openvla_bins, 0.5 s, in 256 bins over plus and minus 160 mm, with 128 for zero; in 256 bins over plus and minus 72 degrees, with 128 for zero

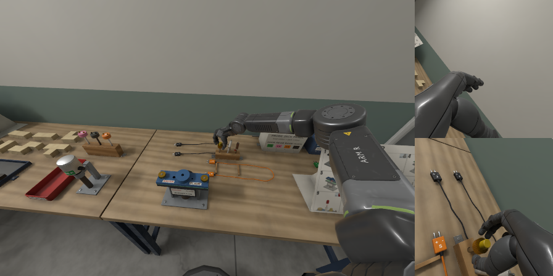R 71 39 770, -1 78 63, -57 -52 63, 38, tips 15 20 124, 23 73 125, 6 73 125, -10 41 66, -21 39 59. L -264 -133 133, 50 -48 72, 84 47 -27, 96, tips 15 12 123, 21 -106 124, 4 -106 125, -13 -107 122, -28 -104 102. Base. Head -15 38. Camera 1429, 1 -78 -63

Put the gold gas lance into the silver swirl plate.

128 128 128 128 128 128 69 128 133 128 128 121 128 128 123 128 128 128 128 128 128 128 128 128 128 128 128 128 255 128 128 128 128 128 128 128 128 128 128 128 128 128 128 128 128 128 128 128 128
